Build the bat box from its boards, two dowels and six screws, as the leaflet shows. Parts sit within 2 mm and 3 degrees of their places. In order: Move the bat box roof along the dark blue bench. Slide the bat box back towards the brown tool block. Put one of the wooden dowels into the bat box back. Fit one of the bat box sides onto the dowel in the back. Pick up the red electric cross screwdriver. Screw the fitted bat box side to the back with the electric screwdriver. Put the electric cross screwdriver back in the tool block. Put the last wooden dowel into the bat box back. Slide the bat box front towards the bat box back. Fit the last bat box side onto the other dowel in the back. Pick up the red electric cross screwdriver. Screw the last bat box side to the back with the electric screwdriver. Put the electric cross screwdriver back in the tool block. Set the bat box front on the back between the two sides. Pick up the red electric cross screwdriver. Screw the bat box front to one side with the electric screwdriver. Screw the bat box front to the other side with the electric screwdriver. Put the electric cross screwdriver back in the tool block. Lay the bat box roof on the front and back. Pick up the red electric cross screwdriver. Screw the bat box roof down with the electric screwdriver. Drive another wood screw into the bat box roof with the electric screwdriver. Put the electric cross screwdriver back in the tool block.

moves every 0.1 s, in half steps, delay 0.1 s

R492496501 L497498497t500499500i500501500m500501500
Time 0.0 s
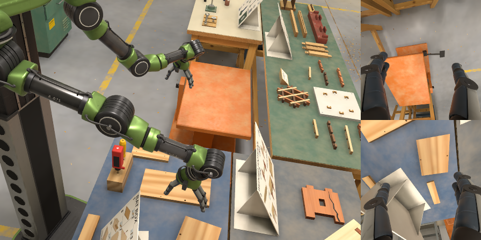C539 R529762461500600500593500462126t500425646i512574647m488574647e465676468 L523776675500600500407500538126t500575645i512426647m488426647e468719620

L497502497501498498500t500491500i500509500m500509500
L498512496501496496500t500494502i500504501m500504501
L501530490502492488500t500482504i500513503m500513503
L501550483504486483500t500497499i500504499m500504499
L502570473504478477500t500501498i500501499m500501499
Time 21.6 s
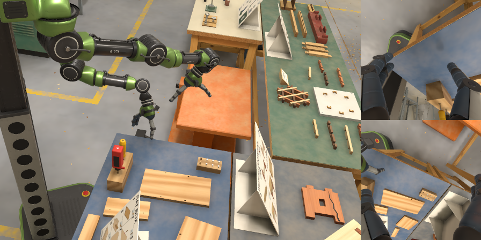C539 R533762624500600500590500543126t500397627i512601630m488601630e484676582 L478810612485598485575501433111t500565646i512436646m488436646e388738628

L500500497500500500500 B496511547
B497509538
B499506528
L500498497 B499504517
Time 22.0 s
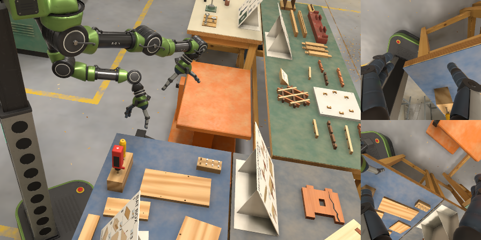C539 R523762645500600500585500553126t500397627i512601630m488601630e479676597 L469810626487598483582501442111t500565646i512436646m488436646e378738632

B500502507
hold
hold
hold
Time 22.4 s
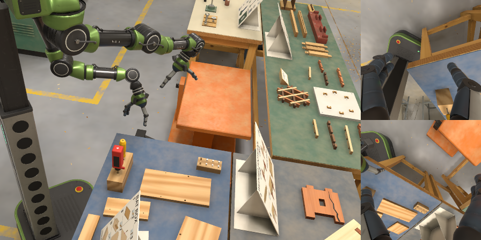C539 R522762647500600500584500554126t500397627i512601630m488601630e479676599 L469810628487598483582501443111t500565646i512436646m488436646e377738633

hold
hold
R500502494503502497500 L488504508502500501500
R511510491504504493500e499530489 L483510514504502501500
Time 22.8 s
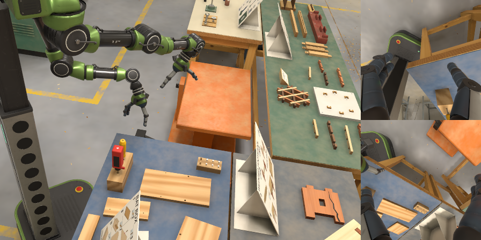C539 R522762647500600500584500554126t500397627i512601630m488601630e479676599 L468810628487598484582502443111t500565646i512436646m488436646e377738633

R530526483509510487500e493566471 L483510514
R543538474512516479500e485604453
R557550464518522473500e479618438
R563554454520526470500
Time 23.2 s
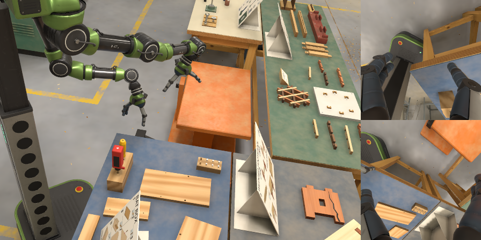C539 R529768645510599505588489547126t500397627i512601630m488601630e477690593 L466812630486598485582503443111t500565646i512436646m488436646e376738633

R563554444523530467500
R560550433523534467500
R549544421522536468500
R539536410520538470500
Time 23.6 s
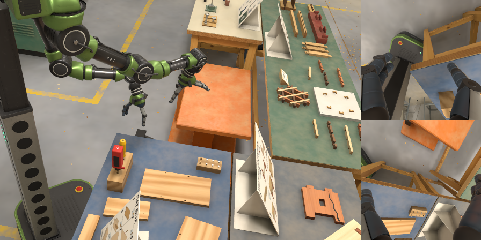C539 R540776635528595514591469528126t500397627i512601630m488601630e471708580 L466812630486598485582503443111t500565646i512436646m488436646e376738633

R527530400519540474500
R517524391519542477500
R505522383519542484500
R496520378518544489500
